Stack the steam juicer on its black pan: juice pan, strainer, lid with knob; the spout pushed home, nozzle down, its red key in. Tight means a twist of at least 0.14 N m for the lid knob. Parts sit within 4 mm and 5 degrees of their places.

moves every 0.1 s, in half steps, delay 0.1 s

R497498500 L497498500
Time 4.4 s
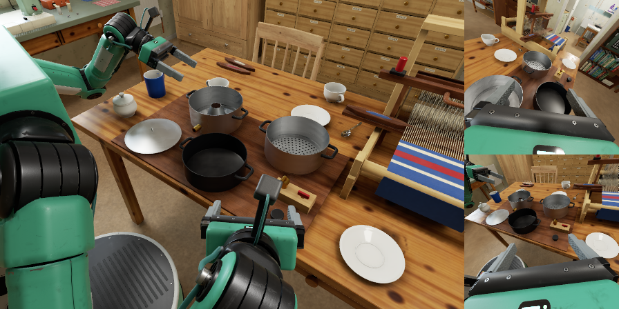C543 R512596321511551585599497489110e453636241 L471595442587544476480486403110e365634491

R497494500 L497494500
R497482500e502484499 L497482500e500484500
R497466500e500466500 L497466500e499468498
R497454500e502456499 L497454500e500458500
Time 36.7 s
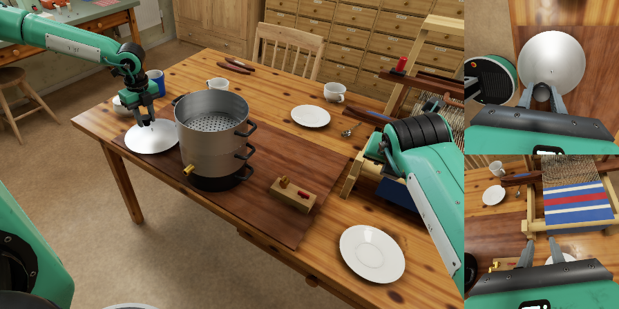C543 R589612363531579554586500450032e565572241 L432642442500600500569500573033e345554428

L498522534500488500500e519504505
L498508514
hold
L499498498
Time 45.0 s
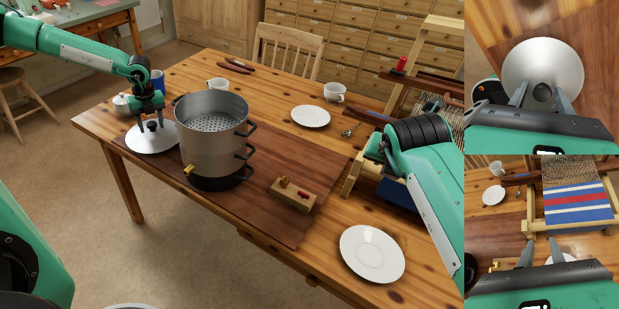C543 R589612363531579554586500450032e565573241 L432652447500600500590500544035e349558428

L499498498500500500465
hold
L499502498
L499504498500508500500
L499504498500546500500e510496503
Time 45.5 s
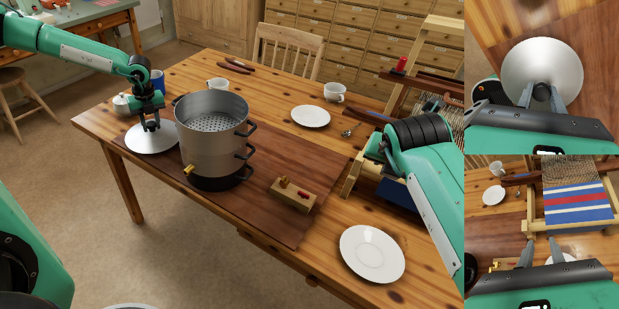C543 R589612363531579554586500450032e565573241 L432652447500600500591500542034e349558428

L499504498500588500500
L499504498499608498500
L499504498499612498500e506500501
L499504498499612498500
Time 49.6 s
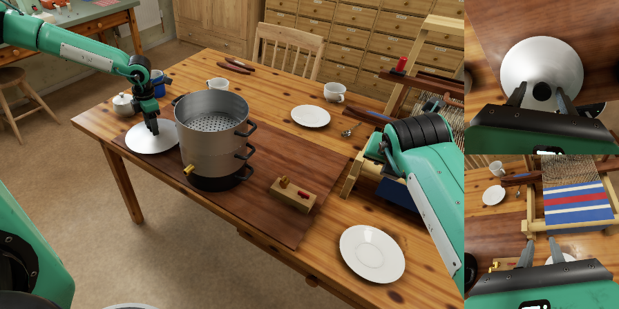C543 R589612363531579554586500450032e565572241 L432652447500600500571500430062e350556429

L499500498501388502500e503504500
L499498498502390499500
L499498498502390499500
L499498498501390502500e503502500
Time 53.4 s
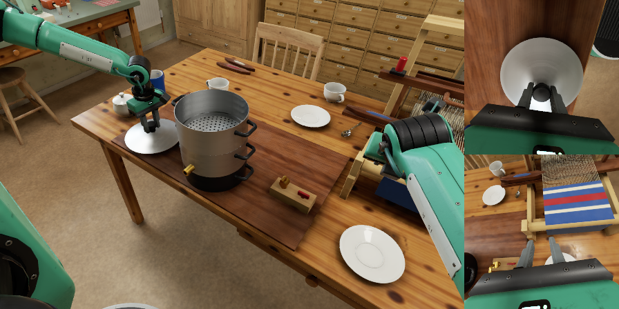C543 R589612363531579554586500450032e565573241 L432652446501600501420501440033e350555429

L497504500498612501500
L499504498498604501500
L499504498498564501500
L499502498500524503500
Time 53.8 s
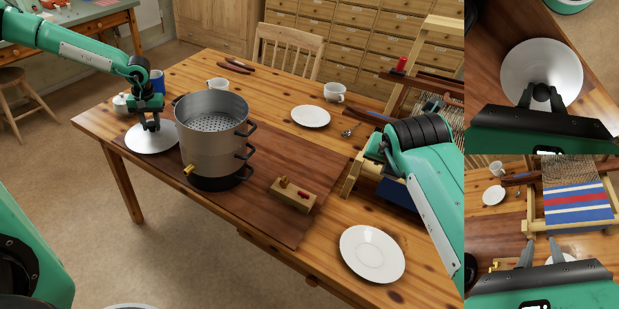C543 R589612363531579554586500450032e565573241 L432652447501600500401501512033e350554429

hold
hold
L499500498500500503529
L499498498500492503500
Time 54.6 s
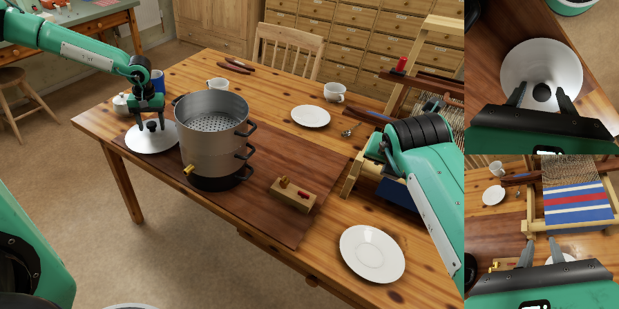C543 R589612363531579554586500450032e565573241 L432652447500600500404500473062e351555429

L499500498500390500500
L499498498501388502500
L499498498501388502500e503502500
L500498500503390500500
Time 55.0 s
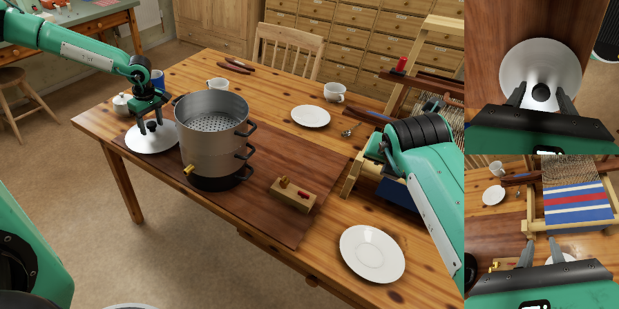C543 R589612363531579553586500450032e565572241 L432652446499600500456499410062e351555429

L499498498503390500500
L499498498500390500500e500504500
L499498498500390500500
L499498498501390502500
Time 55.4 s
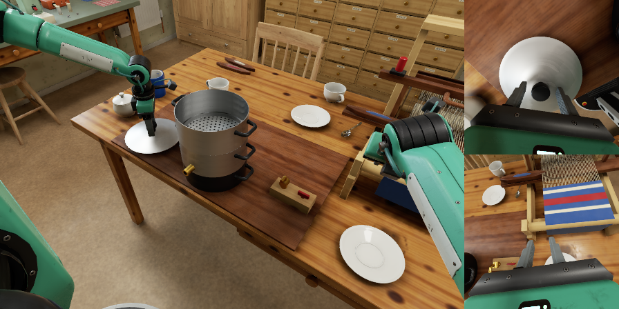C543 R589612363531579554586500450032e565573241 L432652447500600500537500407062e350556429

L499498498501390502500e503502500
L499498498500388500500
L499498498500388500500
L499500498501390502500e503502500
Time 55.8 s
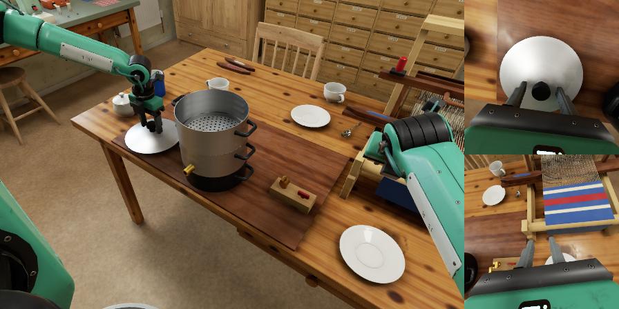C543 R589612363531579554586500450032e565572241 L432652446500600499594500465062e349557429

L499498498501390502500
L499498498501390502500
L499500498501388502500e507502502
L499498498501396502500
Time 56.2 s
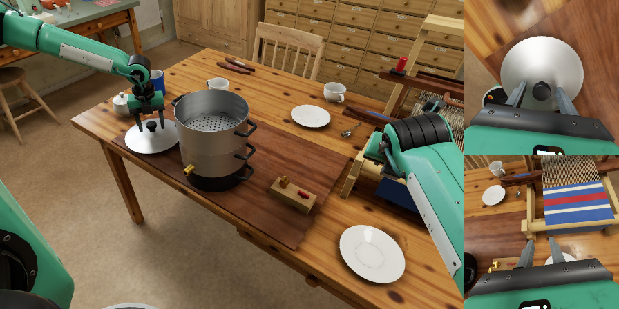C543 R589612363531579554586500450032e565573241 L432652446500600500589500546062e350557429

L499496498500436500500
hold
L499500498500498500500
L499500498500500500460
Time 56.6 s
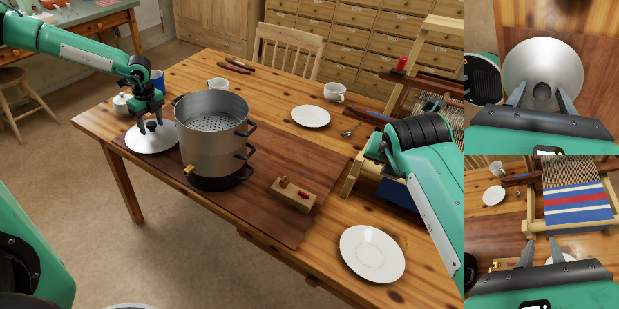C543 R589612363531579554586500450032e565573241 L432652447500600500565500576062e349557429

L499498498500500500460
L499498498500500500460
L499498498500500500490
L499498498500500500490
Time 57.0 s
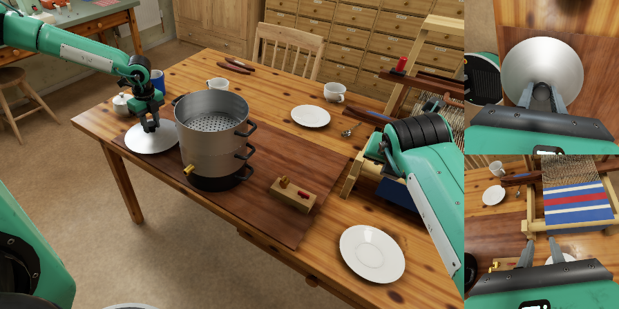C543 R589612363531579554586500450032e565573241 L432652447500600500565500576034e349557429

L499500498500500500490
L499502498500508500500
L499504498500546500500
L499504498500588500500
L500504500499608498500e512496503
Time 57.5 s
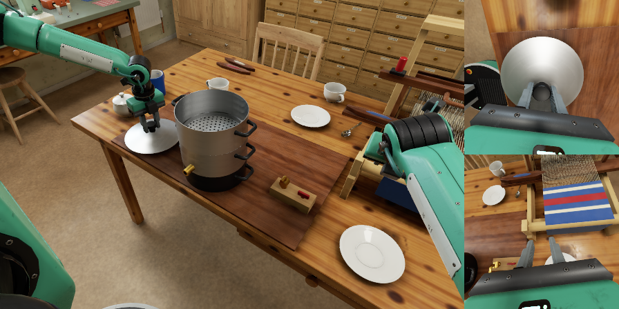C543 R589612363531579554586500450032e565573241 L432652447499600500586501551034e349557429

L500504500499612498500
L500504500499612498500
L500504500499612498500
L500504500499612498500e503498500
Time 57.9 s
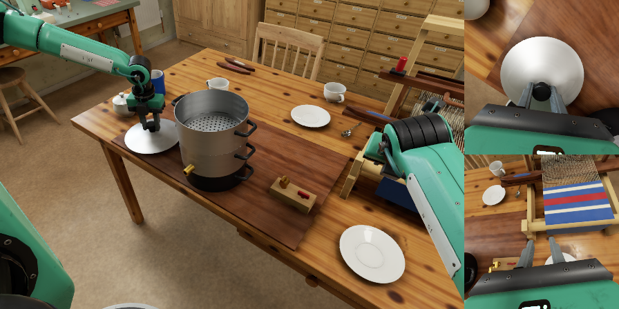C543 R589612363531579554586500450032e565573241 L432652447499600500596501470034e350557429

L502502499499612498500
L502502499498612497500
L500502497498612497500e507496502
L499502498498612497500
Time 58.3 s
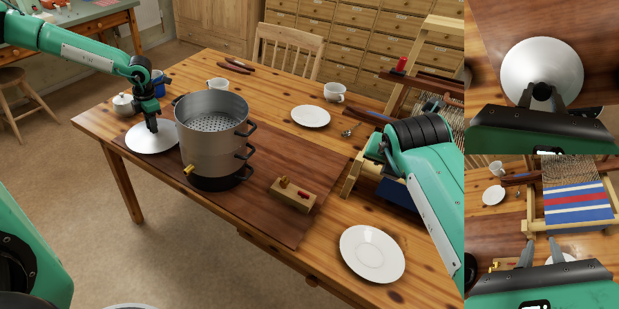C543 R589612363531579554586500450032e565573241 L432652447499600501542501409034e351555429

L499502498496612498500
L499502496496612498500
L498504497496612498500e506502501
L498502497496612501500
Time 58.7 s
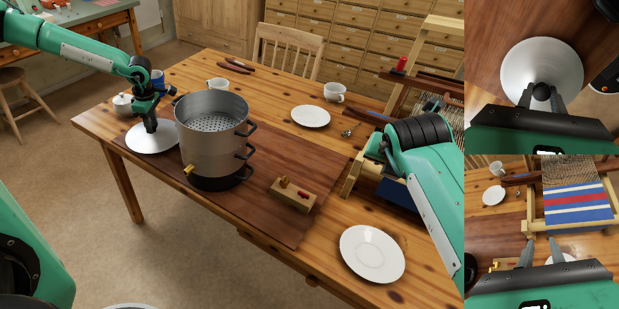C543 R589612363531579554586500450032e565573241 L432652447500600502460502408034e350555429

L496502495496612501500
L496502495496612501500e512498503
L496502495497612502500
L496502495497612502500
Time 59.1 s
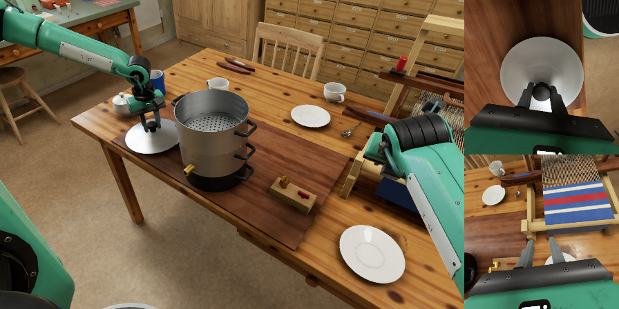C543 R589612363531579554586500450032e565573241 L432652447501600501405501468034e351554429

L495502496498602504500
L496502498500564503500
L496502498
L496502498500504503500
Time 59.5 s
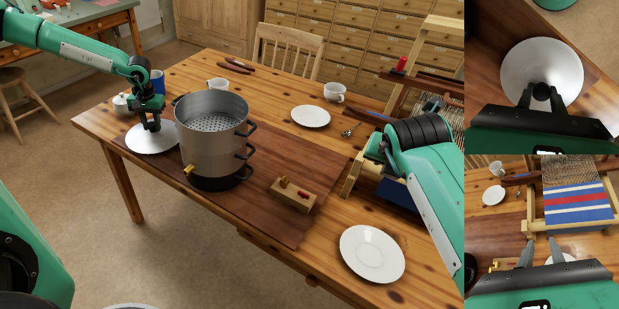C543 R589612363531579554586500450032e565573241 L432652447501600500401501517034e350555429

hold
hold
L496500498500498503528
L496496498500492503500
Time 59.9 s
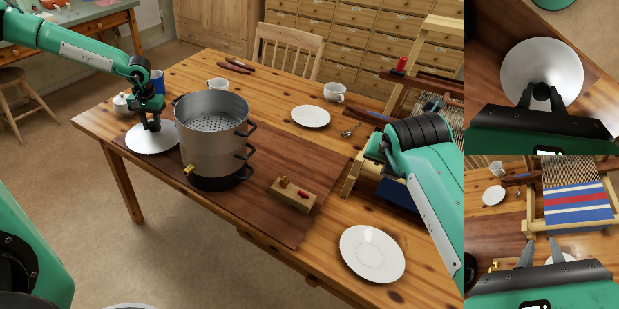C543 R589612363531579554586500450032e565573241 L432652447501600500402501517035e350555429

L496496498500454503500e512496503
L499496498500412503500
L499498498501392502500
L499498498501388502500
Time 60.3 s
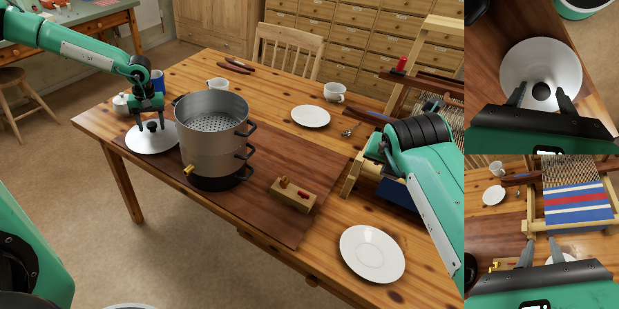C543 R589612363531579554586500450032e565573241 L432652447500600500407500463062e351554429

L499498498500390500500e503502500
L497498500500390500500
L497498500501388502500
L499498498501388502500e503502500
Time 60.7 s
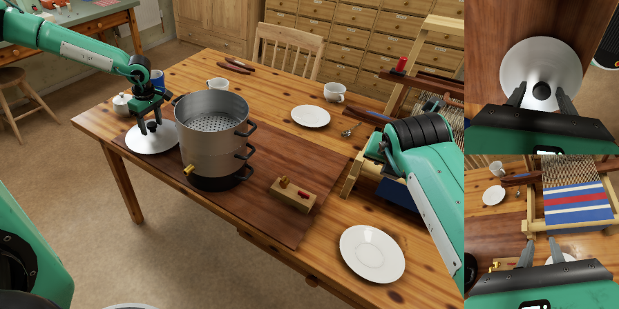C543 R589612363531579554586500450032e565572241 L432652447499600500465499406062e350555429

L502498499503390500500
L500498500503390500500
L499500498500390500500e503504500
L499498498500390500500
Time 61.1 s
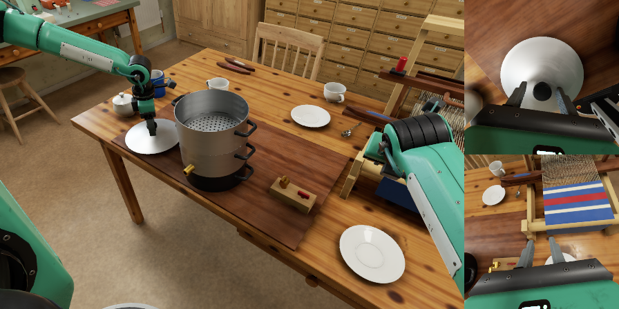C543 R589612363531579554586500450032e565572241 L432652447500600500546500411062e350555429

L499498498501388502500
L499498498501388502500e503504500
L499498498501390502500
L499498498501390502500
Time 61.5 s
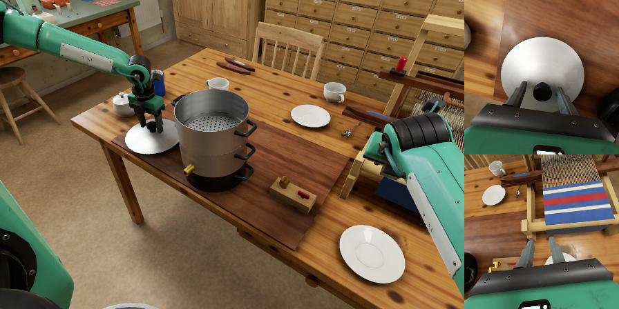C543 R589612363531579554586500450032e565572241 L432652447500600500597500475062e350556429

L499498498500390500500e507502502
L499498498500390500500
L499498498501390502500
L499498498501398502500
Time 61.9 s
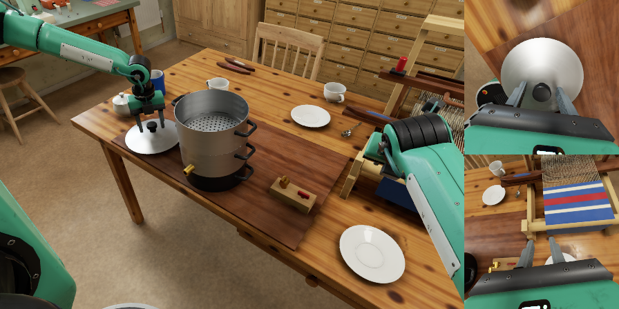C543 R589612363531578554586500450032e565573241 L432652447500600500584500555062e349557429

L499498498501436502500
L499498498
hold
L499498498502500499460
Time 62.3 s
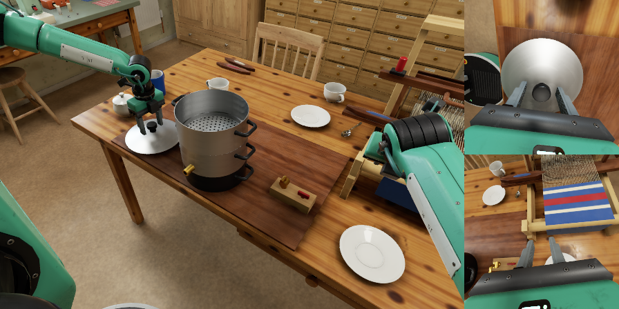C543 R589612363531579554586500450032e565573241 L432652447499600500565501576062e349557429

L499498498502500499460
L499498498500500500460
L499498498500500500465
hold
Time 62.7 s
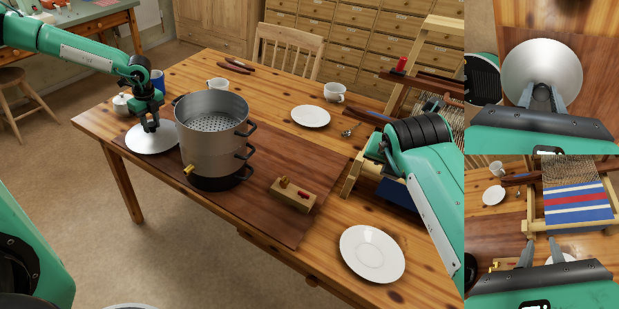C543 R589612363531579554586500450032e565573241 L432652447500600501565500576034e349557429

L499502498
L499504498500508500500
L499504498499546498500e512498503
L499504498497588500500
L499504498500608500500
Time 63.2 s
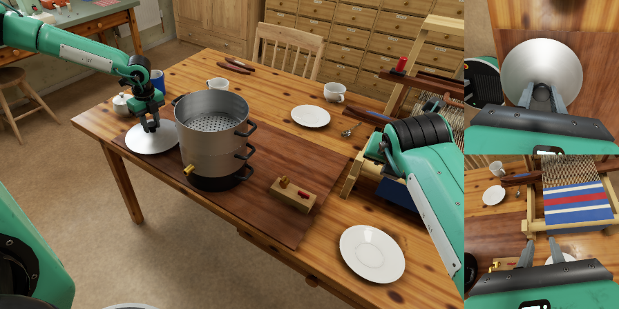C543 R589612363531579554586500450032e565573241 L432652447500600500580500559034e350557429

L498504497500612500500
L498504497497612500500e512498503
L498504497497612500500
L498504497500612500500
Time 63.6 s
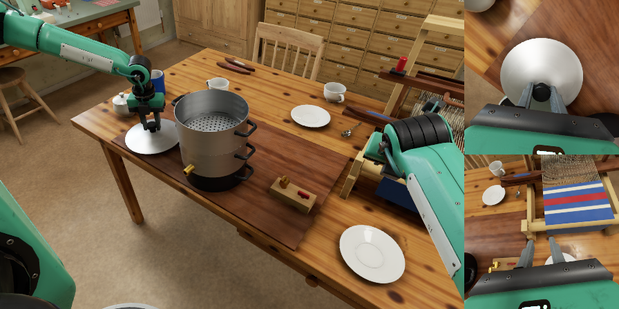C543 R589612363531579554586500450032e565573241 L432652447500600500598500481034e350556429

L496504498499612498500
L495504496499612498500e503498500
L496504498499612498500
L496504498497612500500
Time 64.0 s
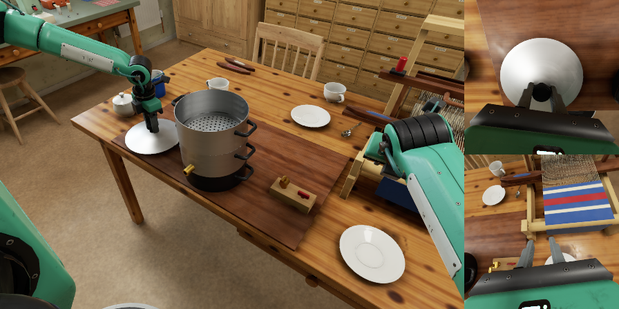C543 R589612363531579554586500450032e565572241 L432652446500600501551501414034e351555429

L496504501497612500500e510500503
L496504501497612500500
L496504501497612500500
L496504501497612500500e506500501
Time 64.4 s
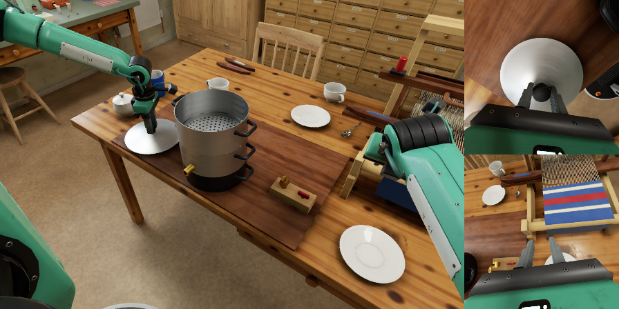C543 R589612363531578554586500450032e565573241 L432652446500600501471501404034e351555429

L496504501497612500500
L498504501497612500500
L498504501496612501500e512500503
L498504501498614501500
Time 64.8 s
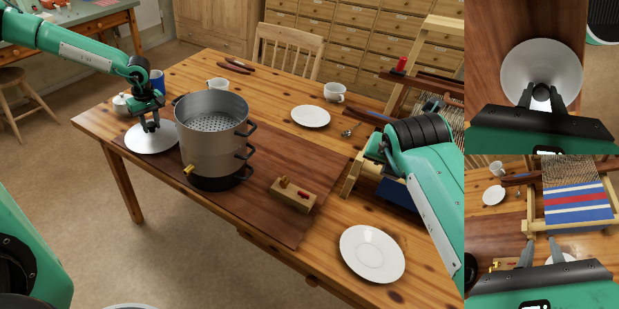C543 R589612363531579554586500450032e565573241 L432652446501600501410501457034e350554429

L500504500498606501500
L500504500498566501500
hold
hold
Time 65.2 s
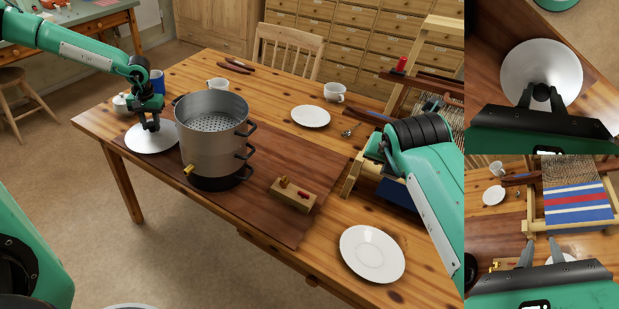C543 R589612363531579554586500450032e565573241 L432652447500600500401500516034e350554429

hold
L502500499501502502528
L502498499501494502500
L500498497500454503500
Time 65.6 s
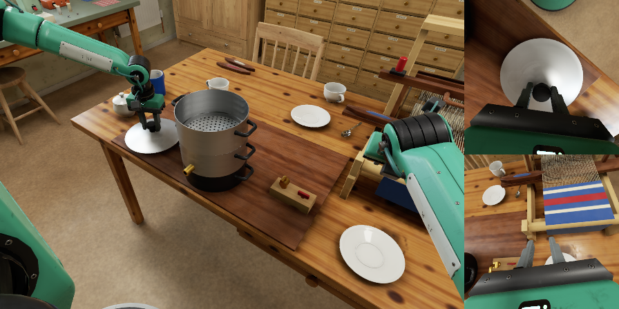C543 R589612363531579553586500450032e565573241 L432652447500600500401500515059e351554429

L498496497500412500500e503498500
L496496498500394500500
L497498500501390502500
L499500498501390502500e503504500
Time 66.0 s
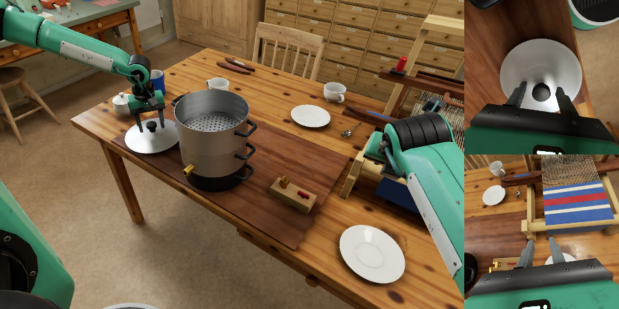C543 R589612363531579554586500450032e565572241 L432652446499600500416499445062e351555429

L500498500503390500500
L499498498502390499500
L499498498500388500500e503504500
L499498498500390500500
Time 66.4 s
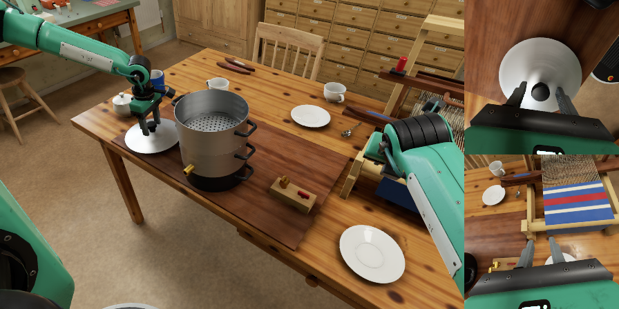C543 R589612363531579554586500450032e565572241 L432652447500600500485500401062e350555429

L500498500501390502500e510500503
L499500498501390502500
L500498497501390502500
L499498498500390500500
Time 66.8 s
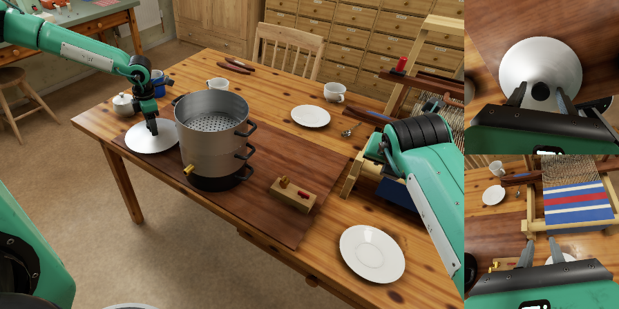C543 R589612363531579554586500450032e565573241 L432652447499600500563500422062e350556429

L499498498503390500500e503502500
L499498498501392502500
L499498498500390500500
L499500498501390502500e503504500
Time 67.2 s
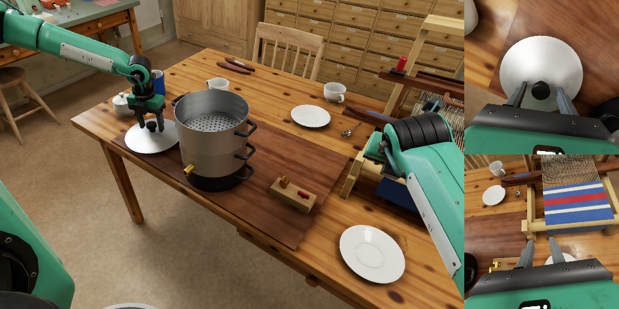C543 R589612363531579554586500450032e565573241 L432652447500600500600500494062e349557429

L499498498501390502500
L499496498501390502500e503500500
L499498498500398500500
L499498498500436500500
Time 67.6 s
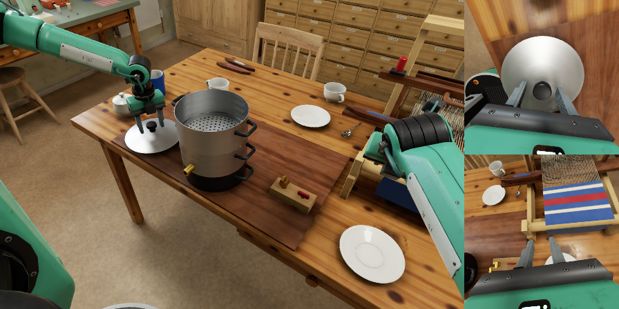C543 R589612363531579554586500450032e565572241 L432652447500600500573500568062e349557429

L499500498
hold
L499498498500500500460
L499498498500500500460
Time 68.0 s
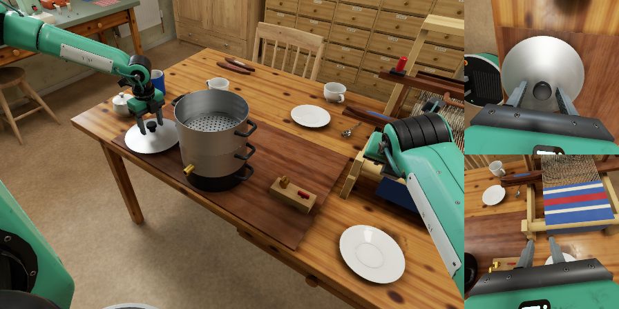C543 R589612363531579554586500450032e565572241 L432652447500600500566500575060e349557429

L499498498500500500460
L499498498502500499461
hold
L499502498500500500500
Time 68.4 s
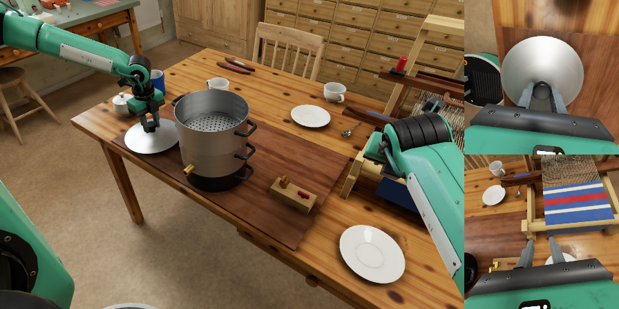C543 R589612363531579554586500450032e565572241 L432652447500600500566500575033e349557428

L499504498500508500500
L499504498500544500500
L499504498500584500500e510496503
L499504498499604498500
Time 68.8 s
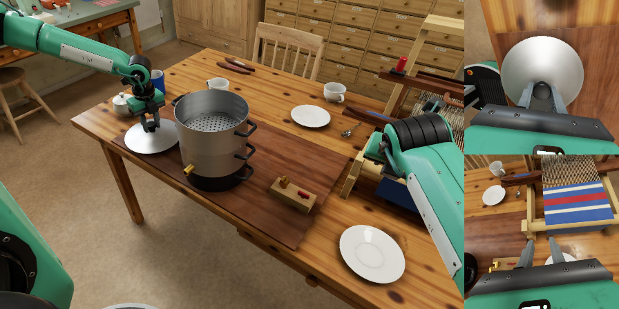C543 R589612363531579554586500450032e565572241 L432652446499600500586501551033e350557429

L500504500499608498500
L500504500499606498500
L500504500500608497500e510496503
L502504499499608498500
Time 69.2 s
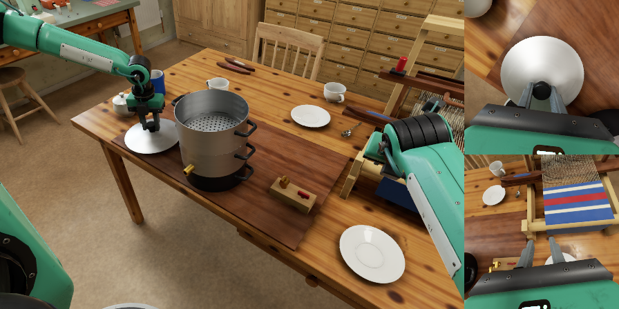C543 R589612363531579554586500450032e565573241 L432652446499600500597501474033e350556429

L502504499499608498500
L502504499498608497500
L502504499498608497500e503500500
L503504498498608497500
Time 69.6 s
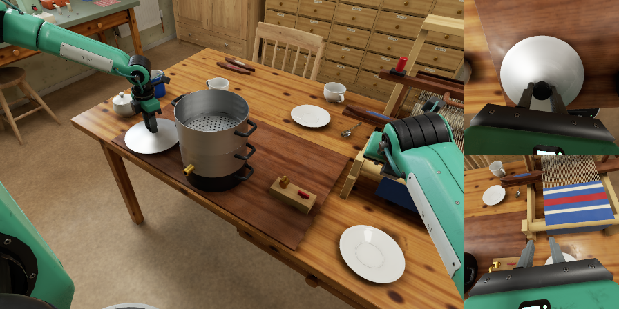C543 R589612363531579554586500450032e565573241 L431652447499600501548501412033e350555429

L503504498498608497500
L503504498496608498500e510500503
L502504496496608498500
L502504496496608498500
